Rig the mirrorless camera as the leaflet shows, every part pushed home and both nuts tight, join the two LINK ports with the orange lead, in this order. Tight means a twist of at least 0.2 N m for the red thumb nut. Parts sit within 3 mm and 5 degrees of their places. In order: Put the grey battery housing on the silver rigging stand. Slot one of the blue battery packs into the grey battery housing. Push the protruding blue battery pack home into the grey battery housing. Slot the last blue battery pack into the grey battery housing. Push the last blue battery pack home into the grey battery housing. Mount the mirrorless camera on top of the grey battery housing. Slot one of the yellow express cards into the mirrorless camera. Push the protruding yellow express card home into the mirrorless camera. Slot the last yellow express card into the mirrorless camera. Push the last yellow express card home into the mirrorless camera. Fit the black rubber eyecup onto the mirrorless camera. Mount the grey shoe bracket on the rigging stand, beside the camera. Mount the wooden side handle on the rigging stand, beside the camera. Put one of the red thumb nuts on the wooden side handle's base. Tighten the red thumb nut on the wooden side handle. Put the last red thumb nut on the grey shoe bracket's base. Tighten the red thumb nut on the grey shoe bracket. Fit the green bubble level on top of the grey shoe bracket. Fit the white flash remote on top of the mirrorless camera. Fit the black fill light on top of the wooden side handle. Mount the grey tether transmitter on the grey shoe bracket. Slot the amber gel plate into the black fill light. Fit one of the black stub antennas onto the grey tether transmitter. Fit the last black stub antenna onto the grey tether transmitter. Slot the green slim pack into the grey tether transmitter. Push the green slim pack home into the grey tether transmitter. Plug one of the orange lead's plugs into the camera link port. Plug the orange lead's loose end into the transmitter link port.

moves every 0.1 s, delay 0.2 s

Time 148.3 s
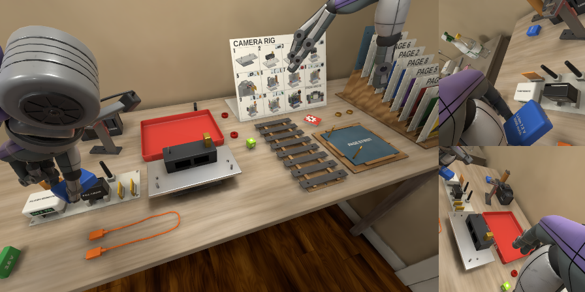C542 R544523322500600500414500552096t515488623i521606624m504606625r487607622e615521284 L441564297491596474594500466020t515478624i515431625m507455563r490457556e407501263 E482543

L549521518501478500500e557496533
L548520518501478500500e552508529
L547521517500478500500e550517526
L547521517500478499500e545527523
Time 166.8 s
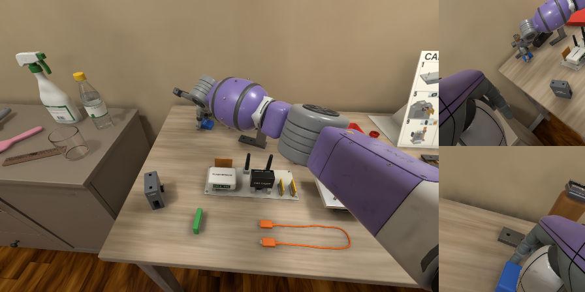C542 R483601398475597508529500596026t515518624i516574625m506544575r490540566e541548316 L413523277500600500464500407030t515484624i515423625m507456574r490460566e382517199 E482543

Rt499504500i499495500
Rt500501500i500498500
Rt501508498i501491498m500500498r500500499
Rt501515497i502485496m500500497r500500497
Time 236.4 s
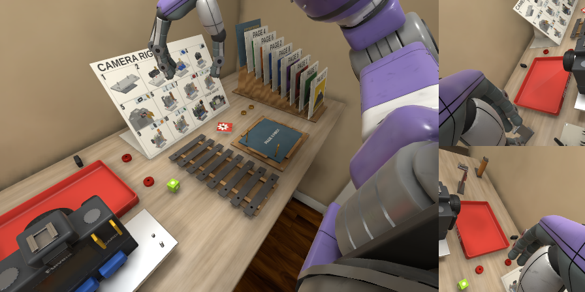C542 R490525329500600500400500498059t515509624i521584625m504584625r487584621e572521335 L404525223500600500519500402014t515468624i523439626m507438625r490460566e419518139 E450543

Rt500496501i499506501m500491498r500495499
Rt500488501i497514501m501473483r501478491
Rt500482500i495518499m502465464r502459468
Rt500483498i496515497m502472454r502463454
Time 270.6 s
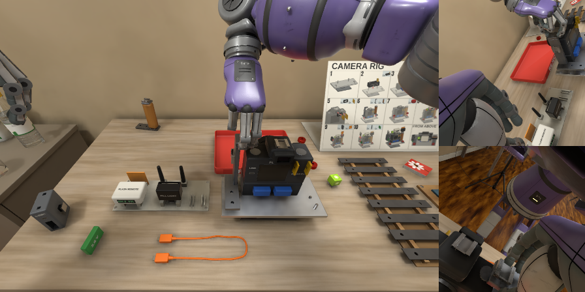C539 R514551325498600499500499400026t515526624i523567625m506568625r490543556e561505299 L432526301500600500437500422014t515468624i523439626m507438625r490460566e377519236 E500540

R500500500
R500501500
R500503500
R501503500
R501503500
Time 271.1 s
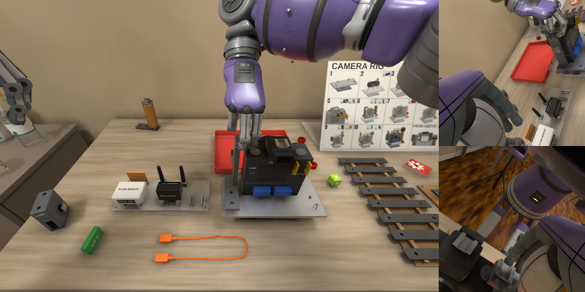C539 R514552325498600499500499400026t515526624i523567625m506568625r490543556e561506299 L432526301500600500437500422014t515468624i523439626m507438625r490460566e377519236 E500540

R500503500
R499503500
R500503500
hold
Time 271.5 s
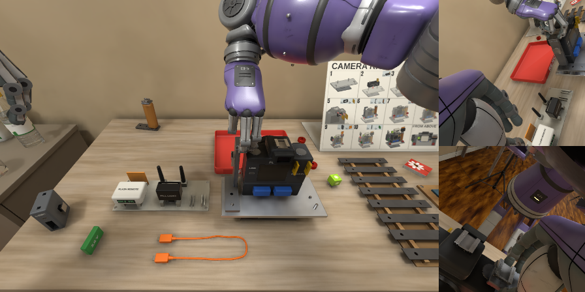C539 R514553325498600499500499400026t515526624i523567625m506568625r490543556e561507300 L432526301500600500437500422014t515468624i523439626m507438625r490460566e377519236 E500540

hold
hold
R499501500
R500502500
R500503500
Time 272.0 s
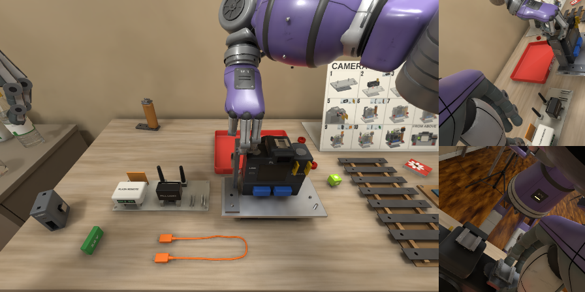C539 R514554325498600499500499400026t515526624i523567625m506568625r490543556e561507300 L432526301500600500437500422014t515468624i523439626m507438625r490460566e377519236 E500540

R500503500
hold
hold
R500502499
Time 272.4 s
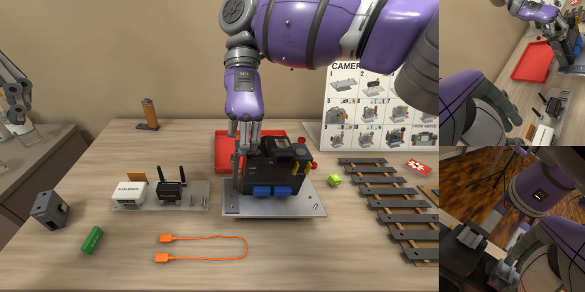C539 R514555325498600499500499400026t515526624i523567625m506568625r490543556e561508300 L432526301500600500437500422014t515468624i523439626m507438625r490460566e377519236 E500540

R500504499
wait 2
R501502500t502521494i499489497m500490497
R501501499500500500500t501507498i500496499m500497499
R501500499t500499500i500501500m500501500
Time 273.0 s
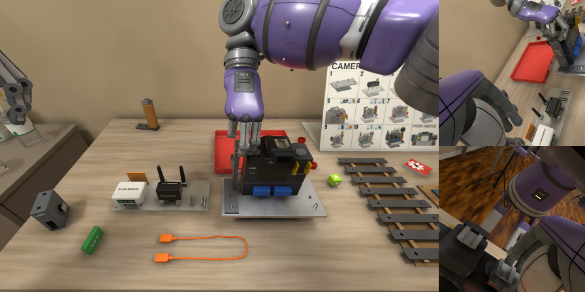C539 R514555325498600500500500400026t515526624i523567625m506567625r490543556e562508300 L432526301500600500437500422014t515468624i523439626m507438625r490460566e377519236 E500540

Rt500499500
Rt500499500i500502500m500502500
Rt500499500i500503500m500503500
Rt500495500i500506500m500506500r500499502
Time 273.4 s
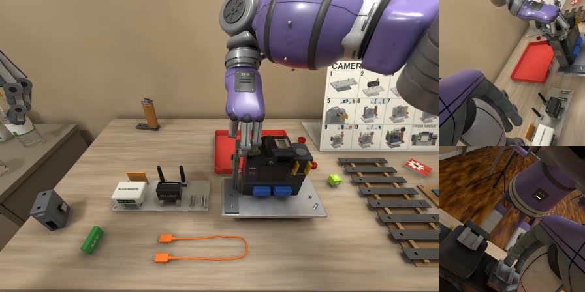C539 R514555325498600500500500400031t515523624i524569625m506569625r490543556e562508300 L432526301500600500437500422014t515468624i523439626m507438625r490460566e377519236 E500540

Rt500494500i500506500r500499505
Rr500498506
Rt500499500r500498506
R500499500r500499505
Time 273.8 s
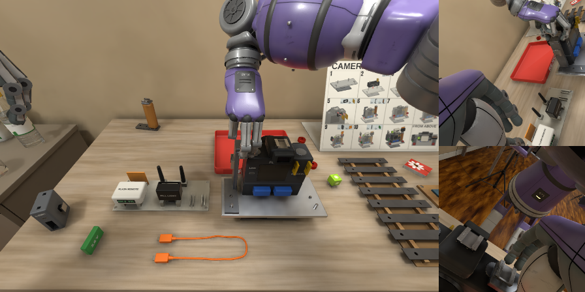C539 R514555325498600500500500400042t515518624i524575625m506575625r490541560e562508300 L432526301500600500437500422014t515468624i523439626m507438625r490460566e377519236 E500540

R501493500e500494498
R501486499r500500502e499489497
R501476495
R500469491
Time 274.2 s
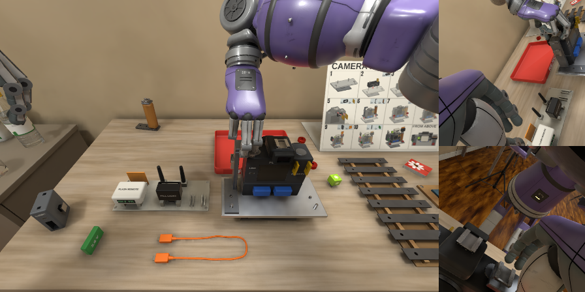C539 R515553325498600500500500400042t515518624i524575625m506575625r490540565e562506299 L432526301500600500437500422014t515468624i523439626m507438625r490460566e377519236 E500540

R500463481
R500464472e514478488
R501470473e513479488
R500479480500500500500
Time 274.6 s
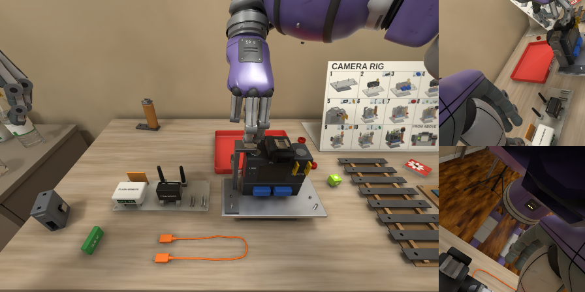C539 R515539318498600500500500400042t515518624i524575625m506575625r490540566e566498296 L432526301500600500437500422014t515468624i523439626m507438625r490460566e377519236 E500540

R500490490
hold
hold
hold
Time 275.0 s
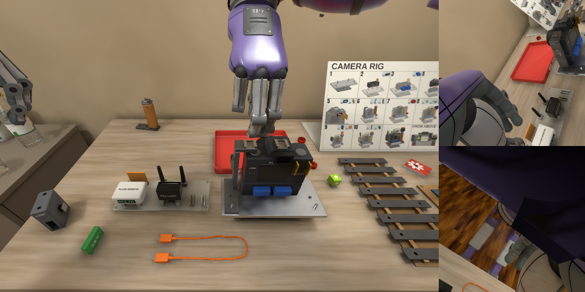C539 R515533312498600500500500400042t515518624i524575625m506575625r490540566e568494293 L432526301500600500437500422014t515468624i523439626m507438625r490460566e377519236 E500540

B501500501
B506501509
B517504524
B530508542
B542511556
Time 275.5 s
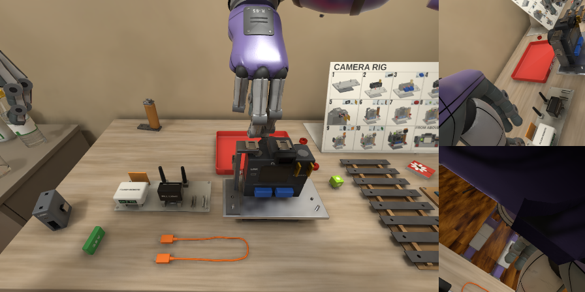C539 R515533312498600500500500400042t515518624i524575625m506575625r490540566e568495295 L432526301500600500437500422014t515468624i523439626m507438625r490460566e377519237 E500540

B548513565
B551514570
B551514571
B545512563
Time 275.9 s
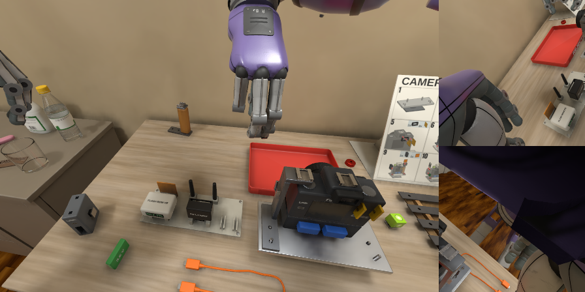C539 R515533312498600500500500400042t515518624i524575625m506575625r490540566e568494294 L432526301500600500437500422014t515468624i523439626m507438625r490460566e377519236 E500540

B539510554
R500499499 B528507539
B515504522
hold
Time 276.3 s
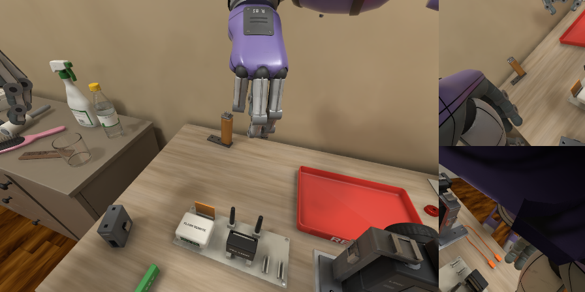C539 R515533312498600500500500400042t515518624i524575625m506575625r490540566e568494293 L432527301500600500437500422014t515468624i523439626m507438625r490460566e377519235 E500540

hold
hold
hold
hold
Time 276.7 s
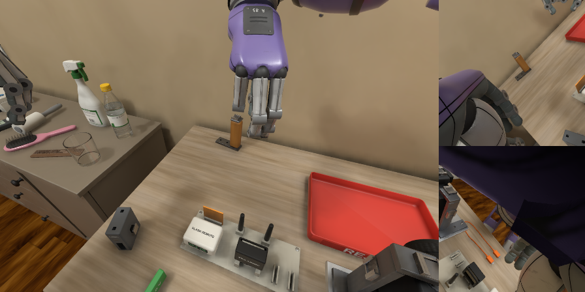C539 R515533312498600500500500400042t515518624i524575625m506575625r490540566e568494294 L432526301500600500437500422014t515468624i523439626m507438625r490460566e377519236 E500540

hold
hold
R500503507500506500500t500497500i500503500m500503500
R500507516500514500500t500496500i500504500m500505500
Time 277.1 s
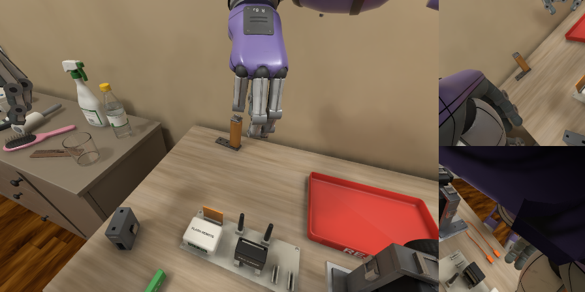C539 R515533312498600500500500400042t515518624i524575625m506575625r490540566e568494294 L432526301500600500437500422014t515468624i523439626m507438625r490460566e377519236 E500540

R500511524500521500500
R500513529500526500500e501508503
R500515531500528500500e501508503
R500515533500529500500e501509503
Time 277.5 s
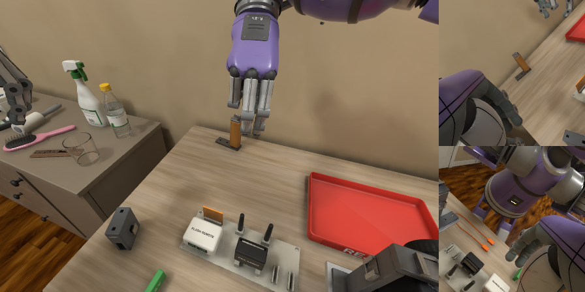C539 R515537321498600500473500404050t515515624i524579625m506580625r490540566e568497295 L432526301500600500437500422014t515468624i523439626m507438625r490460566e377519236 E500540

R500514533500529500500e502511503
R500514532500529500500e503515505
R500515532500529500500e503516505
R501515532500529500500e504518505
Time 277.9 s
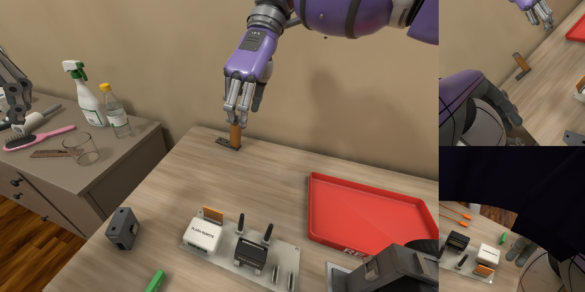C539 R514543334499600500436499423050t515515624i524579625m506580625r490540566e568502297 L432526301500600500437500422014t515468624i523439626m507438625r490460566e377519236 E500540

R500515532501528500500e504518504
R500514533501529500500e503515503
R500515532501529500500
R499514531500528500500
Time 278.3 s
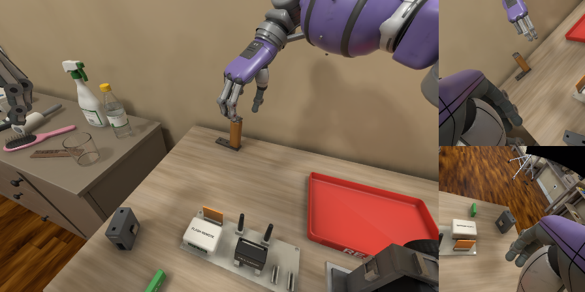C539 R514549348499600500410499456050t515515624i524579625m506580625r490540566e569510299 L432526301500600500437500422014t515468624i523439626m507438625r490460566e377519236 E500540

R500514531500528500500
R499514532501528500500
R500514532501529500500
R499515533501529500500
